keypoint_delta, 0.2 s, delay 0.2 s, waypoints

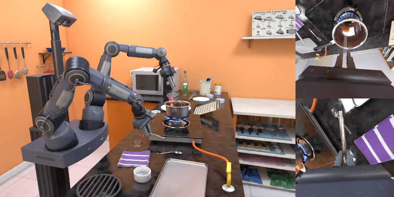R -6 456 1091, 27 91 32, -59 42 -69, 12. L 162 254 1381, 36 89 -29, 63 0 78, 11. Base. Camera 1430, 0 24 97, 100 1 0

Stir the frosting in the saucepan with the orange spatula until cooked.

R501500499492505494506495510 L527501524494500491508500508 B500500500
